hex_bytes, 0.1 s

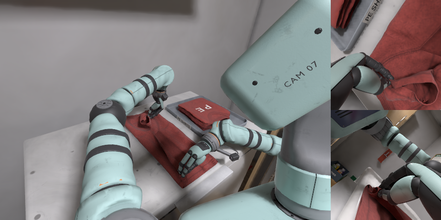R 77 419 328, -52 77 -38, -62 -64 -45, 0, tips 13 36 103, 18 46 105, 5 45 104. L -56 404 612, -64 73 -23, -51 -63 -58, 0, tips 10 -43 100, 18 -46 105, 0 -46 104. Base. Camera 447, 2 51 86, 100 -5 0

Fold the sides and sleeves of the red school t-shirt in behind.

8007F9801800800800FFF8008008008008008008008008008027F180A7E18017F5FEF800800800800800800800800800800800800
